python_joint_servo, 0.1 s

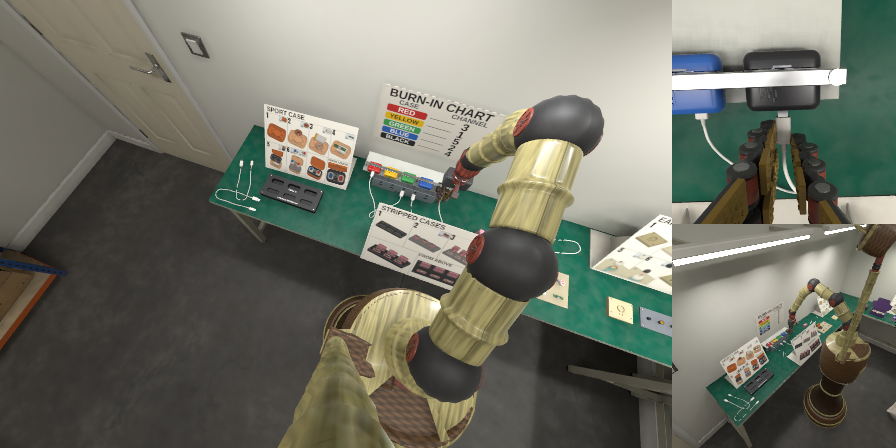R joints 3 49 17 88 0 26 -4, 644 -35 130, 0 0 -100, 1 -100 0, 11. Torso joints 428. Base. Camera 34 211 1093, 33 13 -93, 35 -94 0
arm.servo_j([0.057, 0.848, 0.292, 1.542, -0.006, 0.456, -0.063])
arm.gripper.move(0.011)
torso.move(0.428)
base.move(0.000, 0.000, 0.000)

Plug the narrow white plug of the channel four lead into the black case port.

arm.servo_j([0.057, 0.856, 0.287, 1.529, -0.006, 0.465, -0.062])
arm.gripper.move(0.006)
